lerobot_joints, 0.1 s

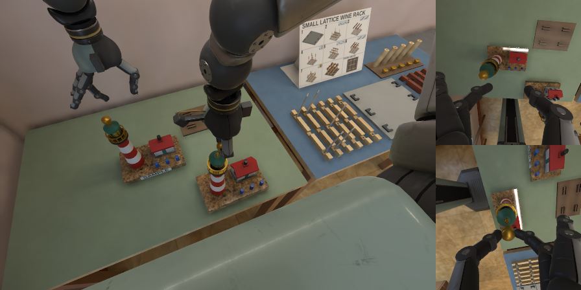R joints 132 32 -115 138 -64 20 -160, 366 -129 1117, 3 0 -100, 99 -10 3, 18, tips 0 -19 145, 23 87 141, 0 17 146, -23 89 140. L joints 129 8 -129 85 -62 41 -107, 585 75 1165, 0 1 -100, 0 -100 -1, 55, tips 0 37 145, 23 -102 129, 0 -36 147, -23 -103 129. Torso joints 817. Base. Head -21 57. Camera 121 -26 1530, 50 -19 -84, -36 -93 0
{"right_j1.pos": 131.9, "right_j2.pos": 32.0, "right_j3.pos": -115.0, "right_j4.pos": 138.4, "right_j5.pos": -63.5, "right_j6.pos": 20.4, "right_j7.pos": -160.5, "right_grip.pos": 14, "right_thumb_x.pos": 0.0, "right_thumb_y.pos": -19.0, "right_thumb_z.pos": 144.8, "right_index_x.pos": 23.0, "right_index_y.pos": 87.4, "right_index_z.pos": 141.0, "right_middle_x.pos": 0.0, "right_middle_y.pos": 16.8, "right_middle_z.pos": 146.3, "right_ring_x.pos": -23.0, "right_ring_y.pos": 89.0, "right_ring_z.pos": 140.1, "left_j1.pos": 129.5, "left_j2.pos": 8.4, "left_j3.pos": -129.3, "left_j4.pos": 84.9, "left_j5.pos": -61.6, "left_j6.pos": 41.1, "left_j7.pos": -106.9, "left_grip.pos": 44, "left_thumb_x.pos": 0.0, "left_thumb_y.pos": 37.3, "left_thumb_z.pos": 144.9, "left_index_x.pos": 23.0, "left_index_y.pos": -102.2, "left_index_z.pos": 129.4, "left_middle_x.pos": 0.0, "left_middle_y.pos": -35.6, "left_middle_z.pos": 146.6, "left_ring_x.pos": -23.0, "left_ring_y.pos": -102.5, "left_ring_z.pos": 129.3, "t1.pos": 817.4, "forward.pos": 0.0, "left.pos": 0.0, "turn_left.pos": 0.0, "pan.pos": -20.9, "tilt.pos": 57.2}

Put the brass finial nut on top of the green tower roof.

{"right_j1.pos": 131.7, "right_j2.pos": 31.6, "right_j3.pos": -114.9, "right_j4.pos": 138.3, "right_j5.pos": -63.4, "right_j6.pos": 20.2, "right_j7.pos": -160.2, "right_grip.pos": 3, "right_thumb_x.pos": 0.0, "right_thumb_y.pos": -6.4, "right_thumb_z.pos": 140.0, "right_index_x.pos": 23.0, "right_index_y.pos": 87.3, "right_index_z.pos": 141.1, "right_middle_x.pos": 0.0, "right_middle_y.pos": -2.9, "right_middle_z.pos": 138.4, "right_ring_x.pos": -23.0, "right_ring_y.pos": 89.2, "right_ring_z.pos": 140.2, "left_j1.pos": 129.5, "left_j2.pos": 8.4, "left_j3.pos": -129.3, "left_j4.pos": 84.9, "left_j5.pos": -61.6, "left_j6.pos": 41.1, "left_j7.pos": -106.9, "left_grip.pos": 44, "left_thumb_x.pos": 0.0, "left_thumb_y.pos": 38.2, "left_thumb_z.pos": 144.9, "left_index_x.pos": 23.0, "left_index_y.pos": -102.1, "left_index_z.pos": 129.5, "left_middle_x.pos": 0.0, "left_middle_y.pos": -35.9, "left_middle_z.pos": 146.7, "left_ring_x.pos": -23.0, "left_ring_y.pos": -101.8, "left_ring_z.pos": 129.8, "t1.pos": 817.4, "forward.pos": 0.0, "left.pos": 0.0, "turn_left.pos": 0.0, "pan.pos": -20.9, "tilt.pos": 57.2}
